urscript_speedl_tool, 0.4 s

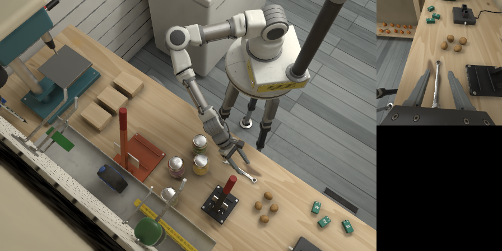R 207 1283 385, 53 73 -43, -63 0 -77, 45. Camera 1357, -1 91 41, 100 1 0

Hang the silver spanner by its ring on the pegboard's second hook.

speedl(in_tool([-0.007, -0.005, 0.020, 0.05, -0.03, -0.04]), a=5)
rq_move(111)
